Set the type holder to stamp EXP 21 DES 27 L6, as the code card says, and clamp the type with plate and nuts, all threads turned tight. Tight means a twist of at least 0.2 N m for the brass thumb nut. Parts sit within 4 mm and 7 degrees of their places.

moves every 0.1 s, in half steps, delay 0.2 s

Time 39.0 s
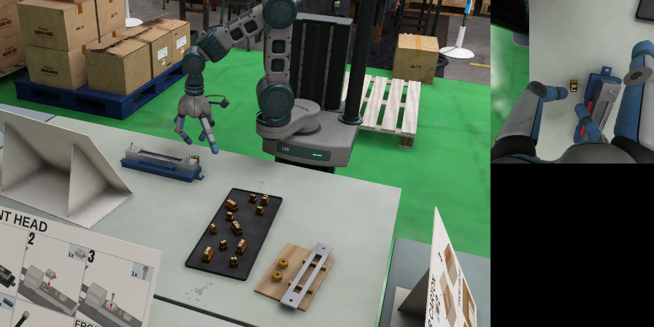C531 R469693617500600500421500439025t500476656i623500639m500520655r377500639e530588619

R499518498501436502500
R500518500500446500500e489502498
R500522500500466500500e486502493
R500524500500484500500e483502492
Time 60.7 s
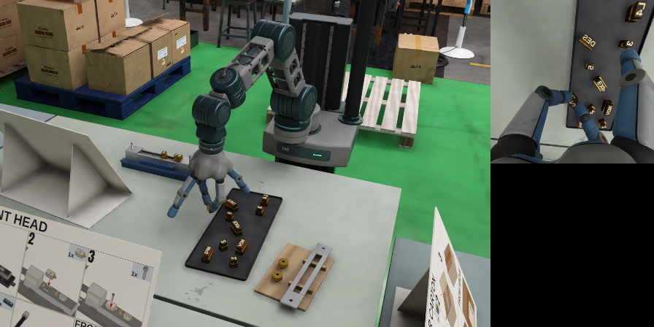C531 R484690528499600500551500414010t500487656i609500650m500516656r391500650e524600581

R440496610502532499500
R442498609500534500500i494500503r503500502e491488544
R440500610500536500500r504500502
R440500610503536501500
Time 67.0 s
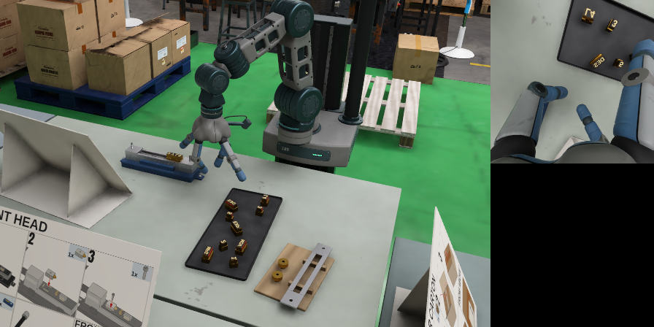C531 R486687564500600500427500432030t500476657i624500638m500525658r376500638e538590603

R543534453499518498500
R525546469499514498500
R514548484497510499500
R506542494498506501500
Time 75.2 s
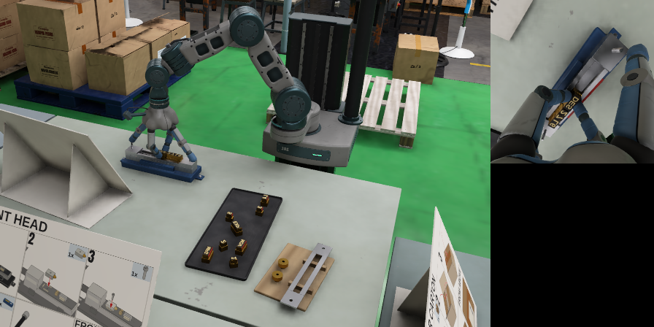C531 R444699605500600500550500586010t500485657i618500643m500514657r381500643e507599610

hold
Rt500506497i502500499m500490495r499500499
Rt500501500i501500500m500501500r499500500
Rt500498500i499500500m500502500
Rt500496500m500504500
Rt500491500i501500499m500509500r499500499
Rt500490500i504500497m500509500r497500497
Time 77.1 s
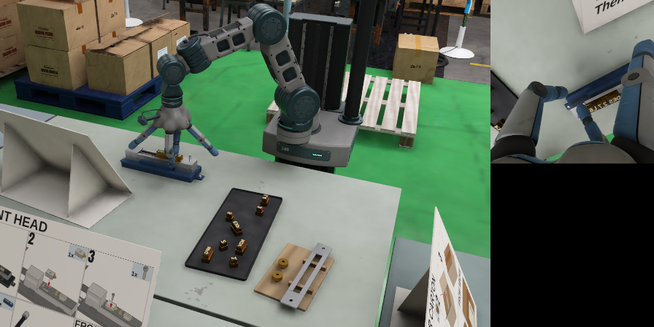C531 R457687579500600500505500600030t500476657i624500638m500524657r376500638e520595602

R552500392500426500500
R553500391500424500500
R552500392499424498500
R552500392499424498500
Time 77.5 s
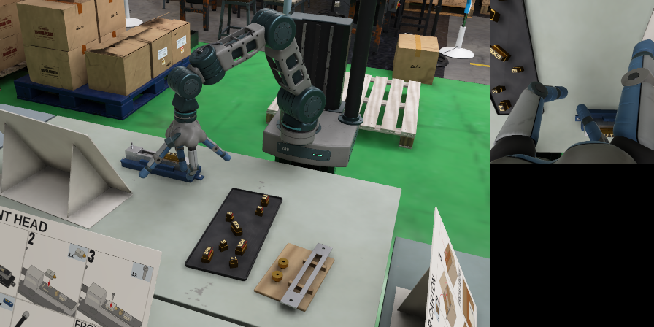C531 R469687555500600500452499588030t500476657i624500638m500524657r376500638e525596593

R552500392500424500500
R552500392498424501500
R552500392497426499500
R550500394499428498500
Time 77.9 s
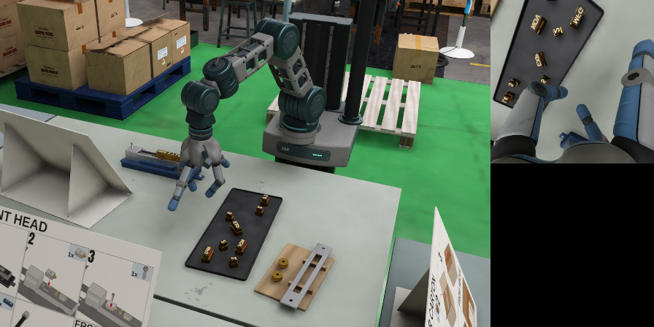C531 R480687532500600501411500546030t500476657i624500638m500524657r376500638e526599583

R550502394500432500500
R550502396498438501500
R547508403497446499500
R538518416497454499500
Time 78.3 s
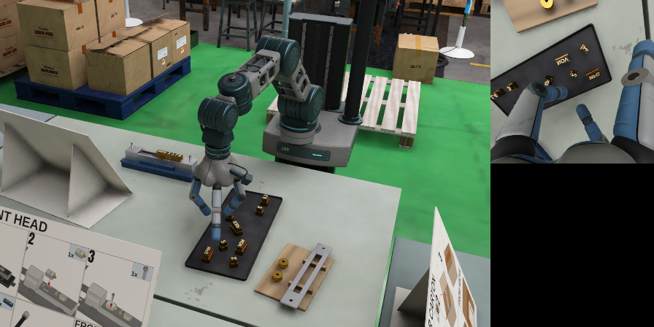C531 R491687508500600501400500494030t500476657i624500638m500524657r376500638e527607570

R530532435497464499500
R520546458498472501500
R509550477498480501500
R502544492497490499500
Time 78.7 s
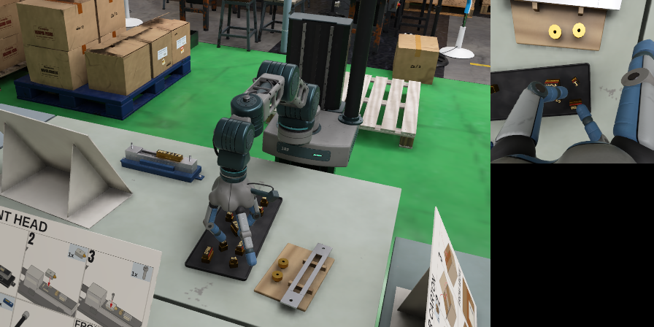C531 R499692492500600501407500462030t500476657i624500638m500524657r376500638e527619559

R499530498499496498500
hold
hold
hold
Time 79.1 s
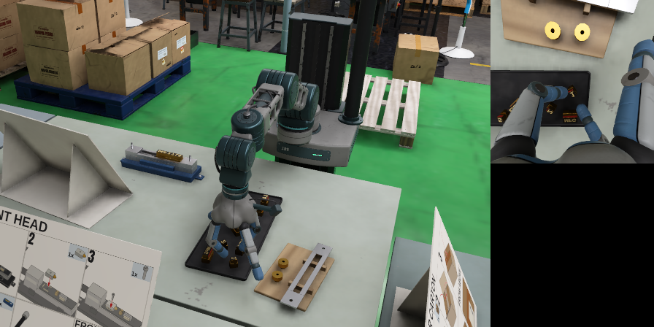C531 R500701490500600501411501455030t500476657i624500638m500524657r376500638e527624556

hold
hold
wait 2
R502510499498502501500
R502522499
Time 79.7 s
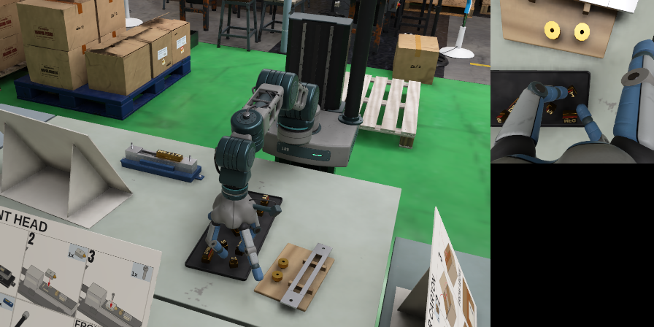C531 R500701490500600500411501455030t500476657i624500638m500524657r376500638e527624556

R502526499501502502500
R500526500
R500520500
R500514500
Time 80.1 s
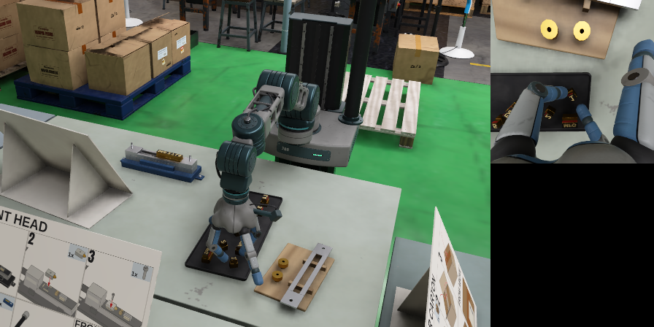C531 R500704490500600500410500456030t500476657i624500638m500524657r376500638e527625555

hold
hold
hold
Rt500505500m500495500
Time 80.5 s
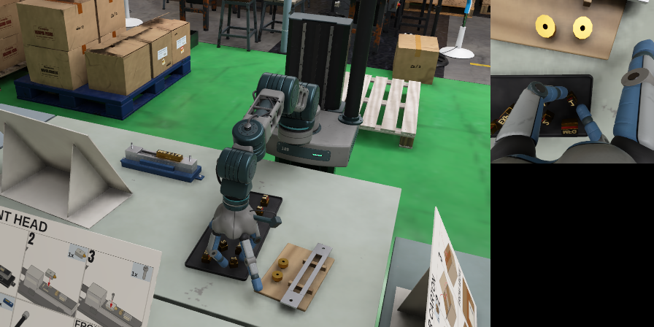C531 R500708489499600500410500457030t500476657i624500638m500524657r376500638e527626555

hold
Rt500505500m500495500
Rt500505500m500495500
Rt500505500m500495500
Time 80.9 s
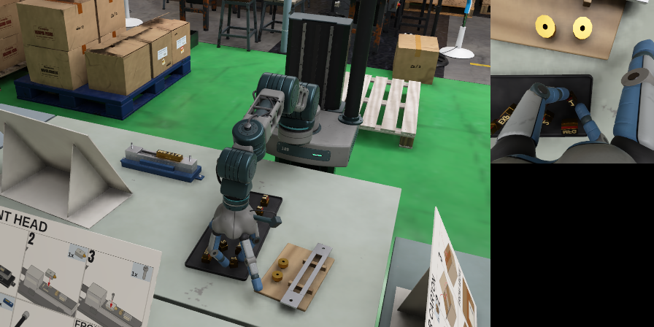C531 R500707489499600500410500457022t500480657i624500638m500521658r376500638e527626555

Rt500505500m500495500
Rt500503500m500495500
Rt500504497i499500501m500493496r501500501
Rt500509495i496500503m500486492r505500504
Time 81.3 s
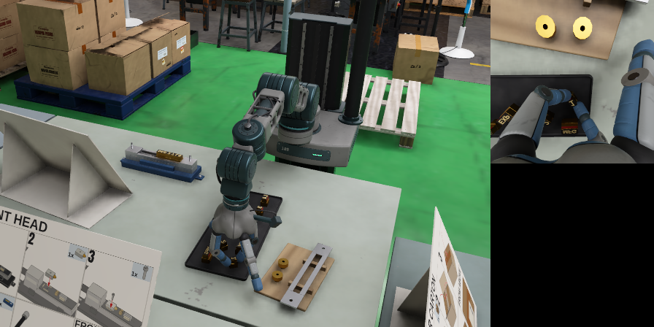C531 R500707489499600500410500457013t500484658i624500638m500517658r376500638e527626555

Rt500513493i493500506m500480488r507500506
R500494500i493500506m500482489r507500506
R499464503i493500505m500481489r507500505
R497432507i493500505r507500505
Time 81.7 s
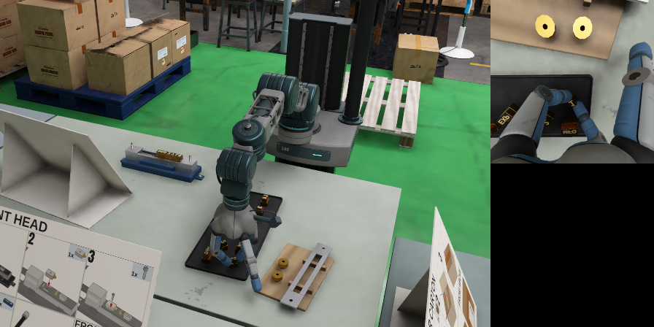C531 R500707489499600500410500457010t500486657i619500642m500515657r381500643e527626555

R486412526500496500500i493500505r507500505
R472412549500490500500i493500505r507500505
R457438578500484500500i493500505r507500505
R450470599502480499500i493500504r507500504
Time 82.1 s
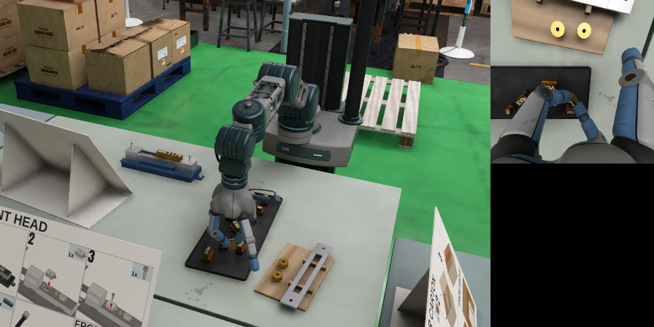C531 R498693493499600500411499454010t500486657i611500648m500515657r389500649e527620558

R444492608502480499500e490444569
R442498609502478499500e490454566
R444500608502476499500i496500502r503500502
R440500610503474501500i495500502r504500502
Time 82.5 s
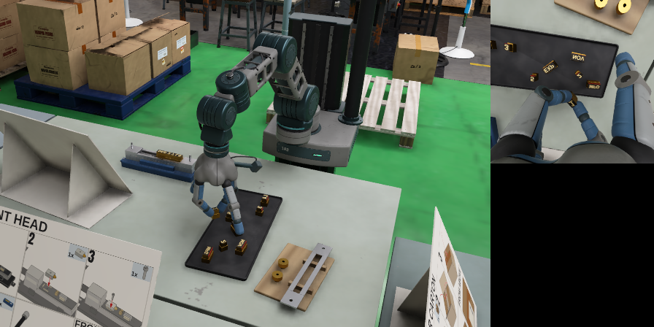C531 R487687514500600499419499442010t500486657i604500653m500515657r397500653e525605572

R440500610503474501500
R444498608502474499500i496500502r501500500
R444498608502474499500r501500500
R441500607501474502500r502500501
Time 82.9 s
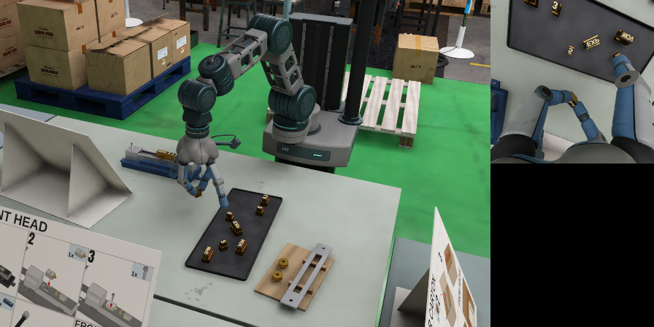C531 R475687538500600499432499427010t500486657i599500655m500515657r401500655e522597586

R441500607501474502500
R442500609502474499500
R442500609502474499500
R443498606503476501500
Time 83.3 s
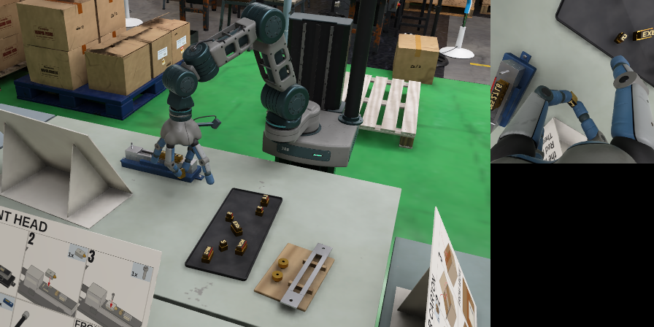C531 R462687562499600499448499415010t500486657i597500656m500515657r402500656e518593599

R444498605503476501500
R447500601500478500500
R451500594500482500500
R456500583503486501500
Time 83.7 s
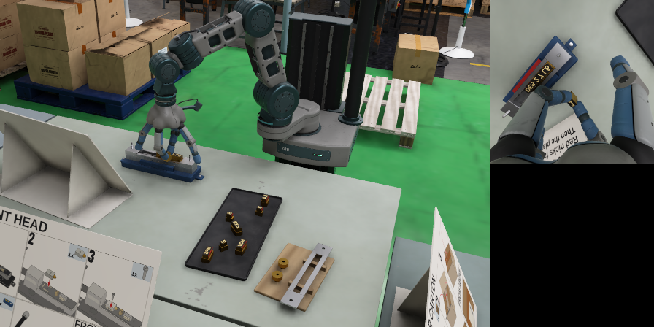C531 R450687585500600499465499406010t500486657i597500656m500515657r403500656e512592609

R462502570503490501500
R469506558500492500500
R476514544
R485518529501498502500
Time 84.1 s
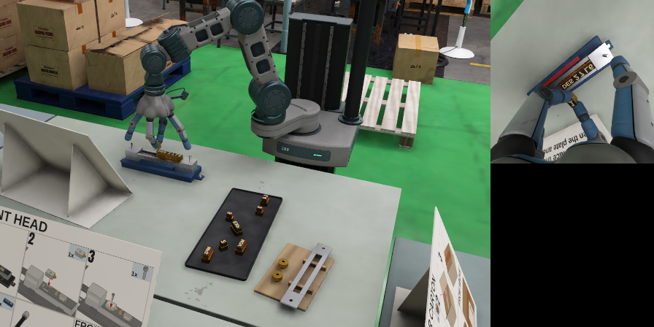C531 R441687602500600500475500403010t500486657i597500656m500515657r403500656e506592617

R493512512
R499504503
hold
hold
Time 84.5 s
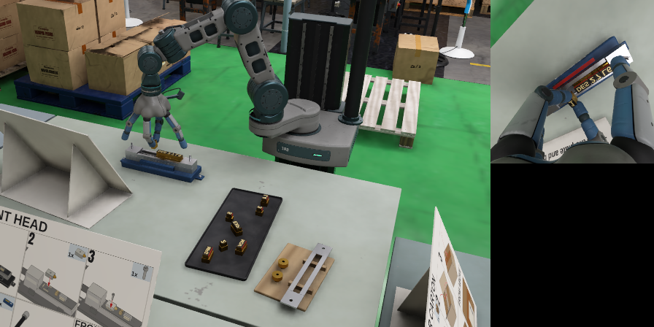C531 R438690608500600500476500403010t500486657i597500656m500515657r403500656e502593619

Rt500511495i506500497r495500497
Ri508500496r492500496
Ri508500496r492500496
Ri508500495r492500495
Ri508500495r492500495
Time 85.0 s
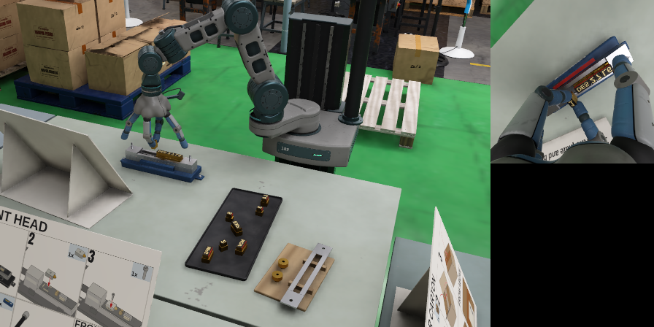C531 R438690608499600500476500403010t500486657i601500654m500514657r399500654e502593619

Ri508500495r493500495
Rt500511494i508500495r492500495
Ri507500495r493500495
hold
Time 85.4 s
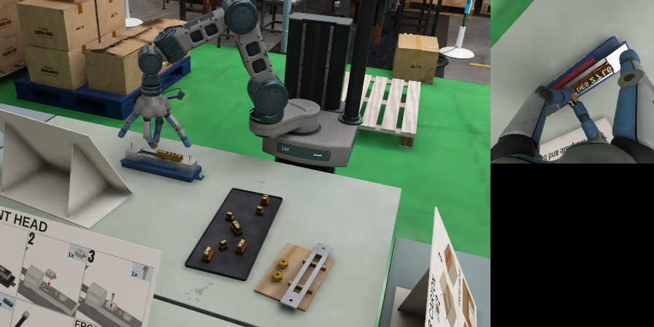C531 R438690608499600500476500403010t500486657i611500649m500514657r390500649e502593619

hold
R500510500498502494500
R498522501495504489500
R497530502
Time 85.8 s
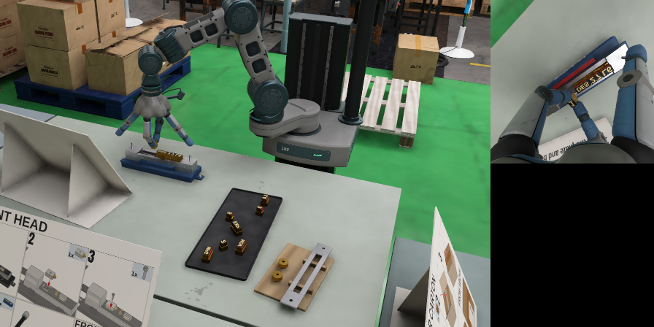C531 R438690608499600500476500403010t500486657i617500644m500515657r383500644e502593619

R499532503
R502524499500500500500
R502516499
R503510498
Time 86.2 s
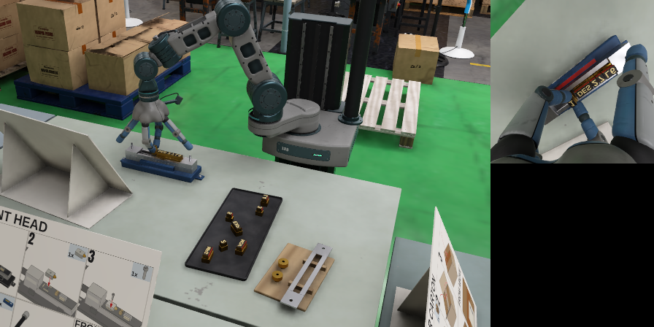C531 R438696608504600498474499403010t500486657i617500644m500515657r382500644e497595620

R506504498
hold
hold
hold
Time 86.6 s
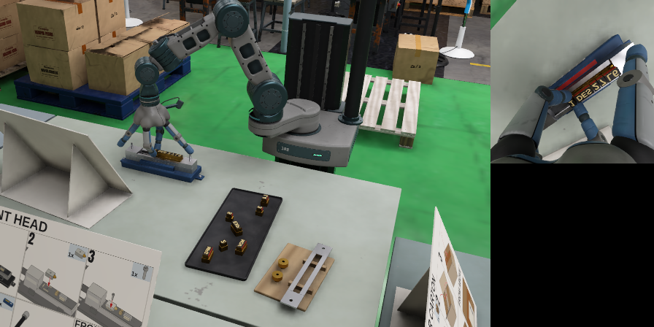C531 R439698608505600498474499403010t500486657i617500644m500515657r382500644e496595619

Rt500506497i501500499m500490495r499500499
Rt500501500i501500500m500501500r499500500
Rt500498500m500502500
Rt500496500m500504500
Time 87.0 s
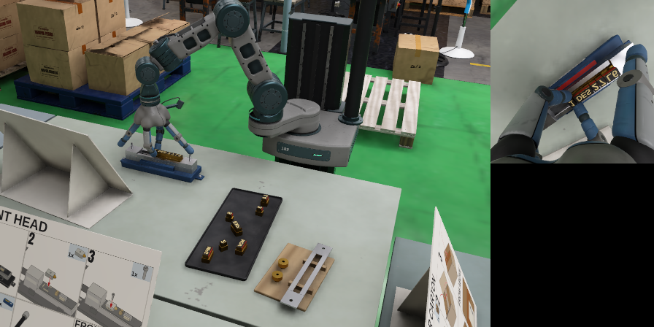C531 R439698608505600498474499403010t500486657i618500644m500515657r382500644e496595620

Rt500491500i501500499m500508500r499500499
Rt500491500i504500497r497500497
Rt500494500i505500496m500505500r496500496
Rt500498500r496500496
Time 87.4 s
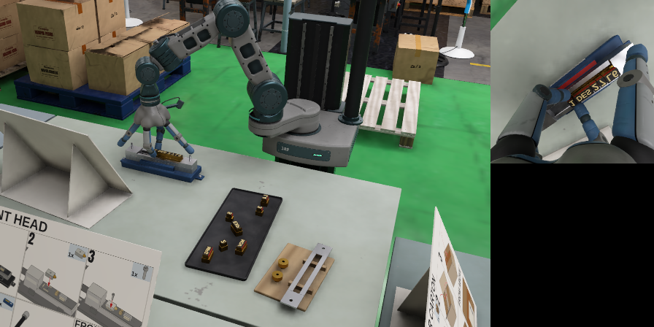C531 R439698608505600498474499403019t500481657i618500644m500520657r382500643e496595620

R502484496i503500497r497500497
R506458491r498500498
R518446469500506500500
R535454437500514500500i501500499r499500499
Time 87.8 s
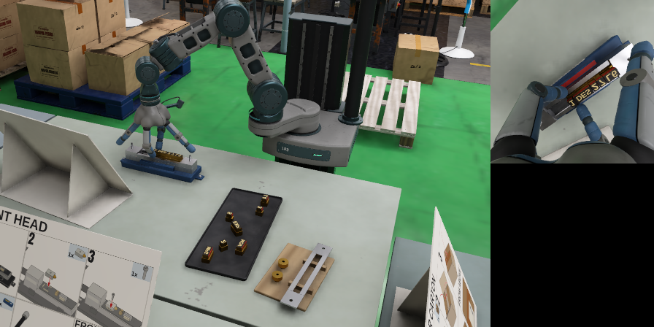C531 R439697607505600498474499403030t500475657i622500640m500524657r377500640e497595620

R547472410502522499500
R556488399502526499500
R557496396502528499500
R558500395501530502500
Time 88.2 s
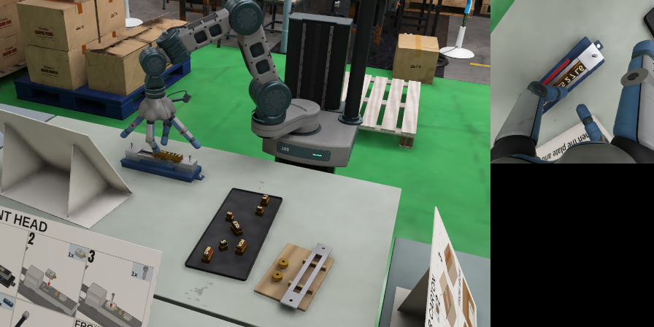C531 R445688595504600498465500406030t500475657i624500638m500524657r376500638e506593615

R558500395501532502500
R558500395500534500500
R557500396500534500500
R557500396500534500500
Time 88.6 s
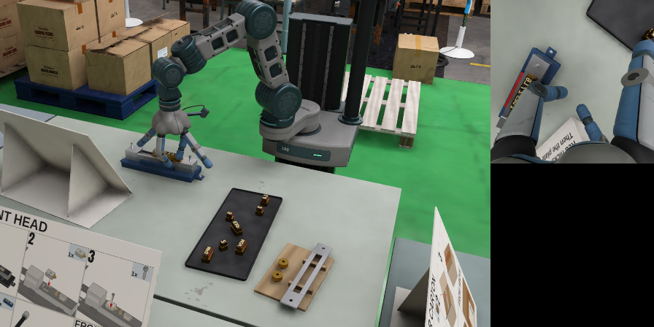C531 R458687572503600499444501417030t500475657i624500638m500524657r376500638e514593605

R558500395501534502500
R558500395501536502500
R558500395498536501500
R557500396498534501500
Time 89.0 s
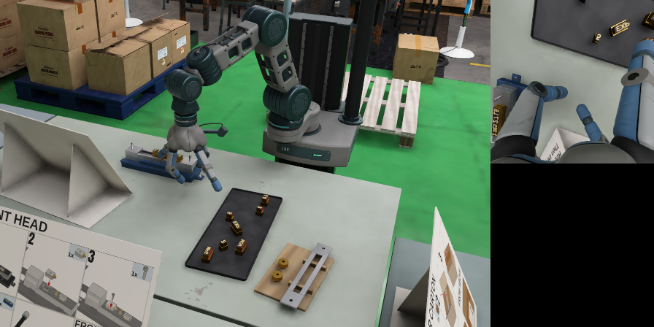C531 R471687549502600499425501434030t500475657i624500638m500524657r376500638e519595594

R558500398498530501500
R556500399499528503500
R550506408499526503500
R545518418498522501500
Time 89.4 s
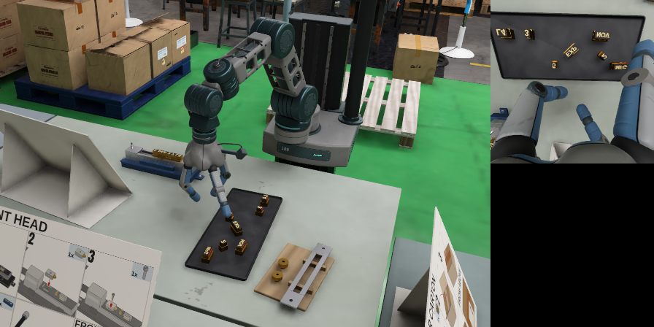C531 R483687527501600499410501456030t500475657i624500638m500524657r376500638e524600582

R533532438498516501500
R522546460498512501500
R510550479497508499500
R503544493497504499500
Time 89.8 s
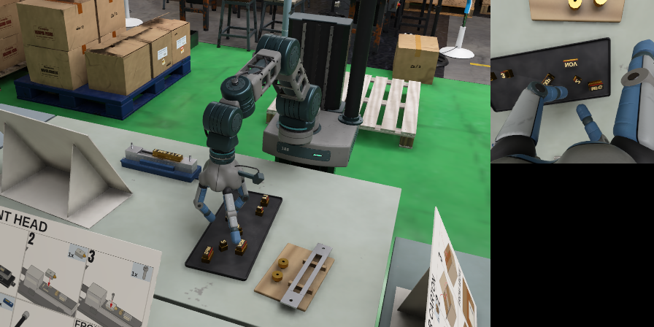C531 R493691509500600500404500472030t500475657i624500638m500524657r376500638e527607570

R500530500500502500500
hold
R500502500
hold
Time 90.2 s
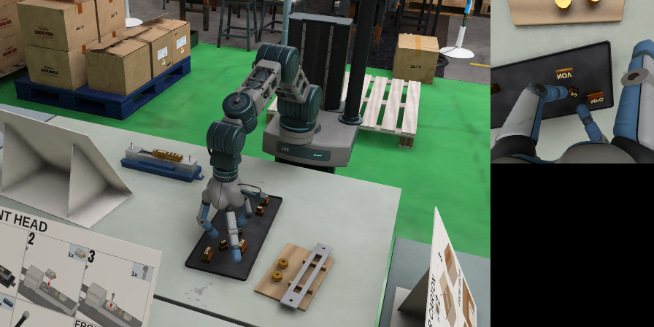C531 R495700506500600500403500476030t500475657i624500638m500524657r376500638e527611566

hold
hold
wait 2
R498510497500504500500t500501500m500497499
R494520494500506500500t500505498i498500501m500491496r502500501
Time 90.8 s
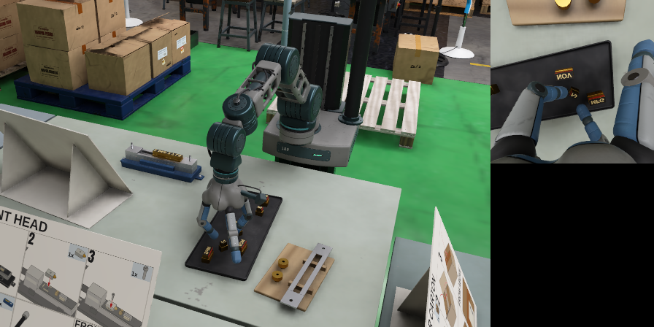C531 R495701506500600500403500476030t500475657i624500638m500524657r376500638e527611566

R494526494t500502500i500500499m500496499r500500499
R498524497t500506498i497500502m500491497r503500502
R500518500t500500501i501500499m500500501r499500499
R501514502t500498501i501500500m500504502r499500500
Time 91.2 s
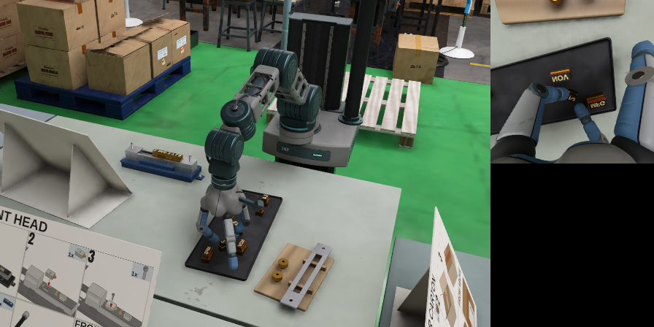C531 R494705505500600500402500479021t500478656i623500639m500519655r377500639e526613565

R500508500
Ri501500499r499500499
hold
hold
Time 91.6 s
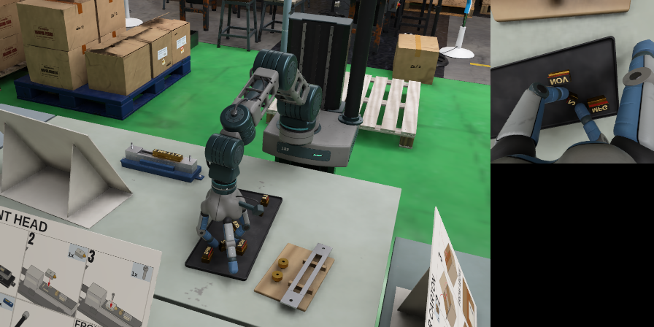C531 R494708505500600500402500479024t500478657i624500638m500521657r376500638e525614564

Rt500505500m500496500
hold
Rt500505500m500496500
Rt500505500m500496500
Rt500505500m500496500
Rt500503500m500495500
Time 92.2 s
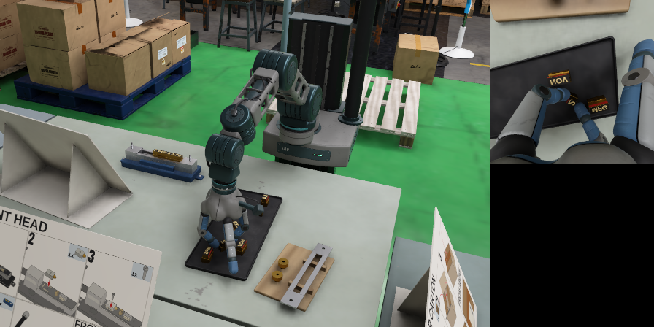C531 R494707505500600500402500479017t500482657i624500638m500518657r376500638e525614564

Rt500503498i499500501m500495497r501500501
Rt500507495i497500503m500488493r503500503
Rt500512493i493500506m500482489r507500506
Ri493500506m500482489r507500506
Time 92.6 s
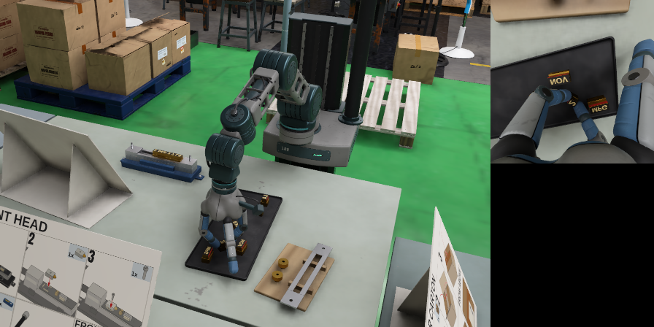C531 R494707505500600500402500479013t500485658i624500638m500516658r376500638e525614564

R500480500i493500506r507500506
R501448502i493500505m500483490r507500505
R493420514500498500500i493500505r507500505
R480408535500492500500i493500505r507500505
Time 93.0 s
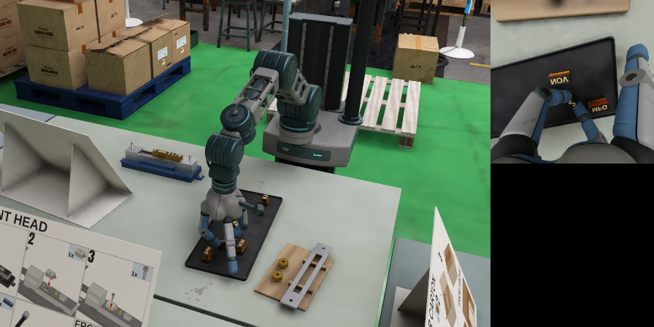C531 R494706505500600500402500479010t500486656i617500644m500515656r383500644e525613564

R462424563500486500500i493500505r507500505
R450456588500482500500i493500504r507500504
R442482602502478499500i497500502r503500502
R440496606502476499500
